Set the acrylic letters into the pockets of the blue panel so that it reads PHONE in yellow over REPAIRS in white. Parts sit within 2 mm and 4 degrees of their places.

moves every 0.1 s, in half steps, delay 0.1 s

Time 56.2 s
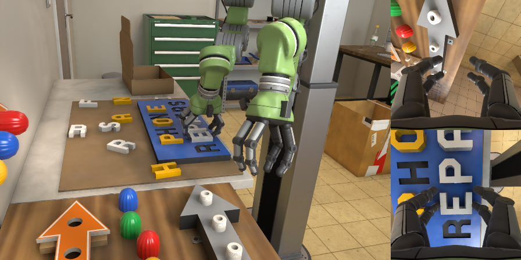C523 R508606499490593534596500527075t518454647i518545647m482541647r482459647e530549553 L537582402491593465586525545050t518533647i518467647m482467647r482533646e561565487

Rm500503500r500497500
Rm500504500r500496500
Ri500501500m500505500r500495500
R501500502m500505500r500496500
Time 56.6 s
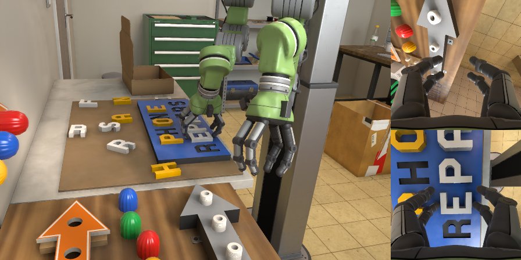C523 R508606499490593534596500527080t518452647i518547647m482545647r482455647e530549553 L537582402491593465586525545050t518533647i518467647m482467647r482533646e561565487

Rr500497500
hold
R501494502
R501470502
R498448501498498499500t500503500i500498500m500498500r500503500
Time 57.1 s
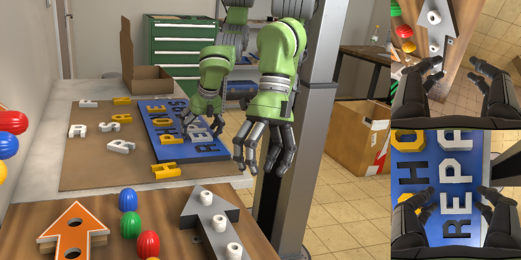C523 R508605499490593534596500527080t518452647i518548647m482548647r482453647e530547553 L537582402491593465586525545050t518533647i518467647m482467647r482533646e561565487

R483454501490492499500t500509500i500492500m500492500r500508500e496468515 Le501502498
R463474500478484498500t500501500i500499500m500499500r500502500e491496533
R431488493465470499500t500509499i500486499m500486499r500514499e485522548
R406494488458458501500t500502500i500498500m500498500r500502500
